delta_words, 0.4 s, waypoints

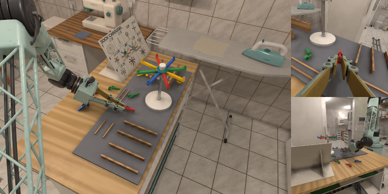R -110 822 725, 85 51 -9, -8 -4 -100, 14. Base. Camera 1726, 2 72 70, 100 -3 0

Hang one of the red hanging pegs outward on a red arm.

R right 23 up 60 away 98 tipnear 20 ccw 10 tipleft 17 close 14 B500500500
